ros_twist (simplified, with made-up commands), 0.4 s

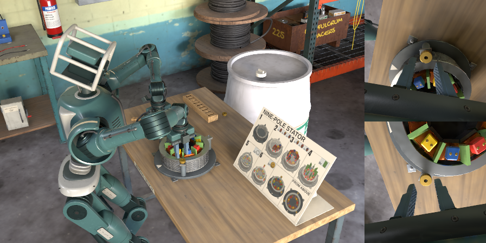R 387 -107 132, 0 0 -100, 90 44 0, 34. L 311 102 133, -1 0 -100, 86 51 -1, 34. Base. Camera 279 -1450 1130, 7 85 -53, 99 -12 -5

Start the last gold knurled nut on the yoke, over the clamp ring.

right_twist: {linear: {x: -0.001, y: 0.000, z: 0.031}, angular: {x: 0.02, y: -0.01, z: 0.00}}
right_gripper: {position: 0.034}
left_twist: {linear: {x: 0.000, y: 0.000, z: 0.029}, angular: {x: 0.00, y: 0.00, z: 0.00}}
left_gripper: {position: 0.034}
cmd_vel: {linear: {x: 0.000, y: 0.000}, angular: {z: 0.000}}
